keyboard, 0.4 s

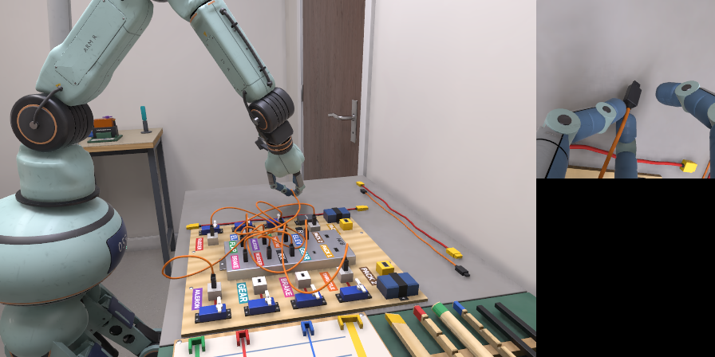R 49 317 860, 18 88 44, 97 -24 7, 20, tips 0 -9 147, 33 18 147, -7 4 146. Base. Camera 367, -1 31 95, 100 4 0

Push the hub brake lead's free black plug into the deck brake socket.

> x7 index -9 -5 3
